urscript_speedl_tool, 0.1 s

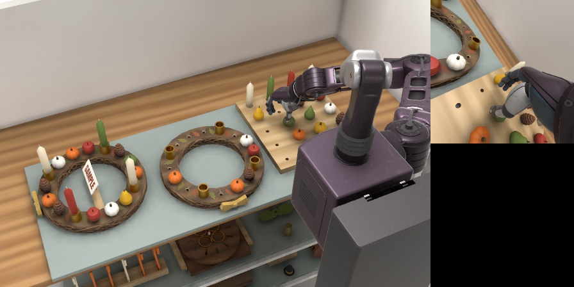R 176 1117 1190, 0 100 0, -71 0 71, 43, tips 13 12 104, 20 67 105, 5 67 105, -9 34 55, -18 33 50. Base. Camera 2074, -1 72 69, 100 1 0

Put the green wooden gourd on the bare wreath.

speedl(in_tool([-0.109, -0.021, 0.084, 0.01, 0.00, 0.05]), a=5)
rq_move(119)
set_thumb([0.000, 0.000, 0.000])
set_index([0.000, 0.000, 0.000])
set_middle([0.000, 0.000, 0.000])
set_ring([0.000, 0.000, 0.000])
set_little([0.000, 0.000, 0.000])
set_base([0.000, 0.000, 0.00])
